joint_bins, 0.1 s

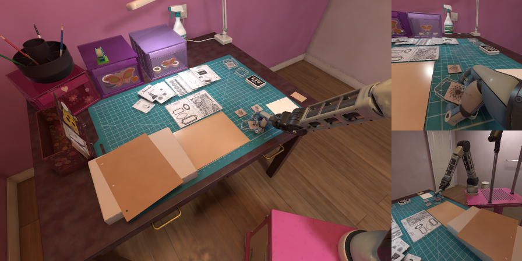R joints -51 21 -10 127 148 22 -103, 676 387 769, -15 59 -80, 97 25 1, 34, tips 13 8 93, 12 72 93, 5 37 59, -8 34 52, -18 33 47. Camera 50 507 1454, 61 14 -78, 23 -97 0

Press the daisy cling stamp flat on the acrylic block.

128 128 128 128 128 128 128 107 128 128 128 128 128 128 128 128 128 128 128 128 128 128 129
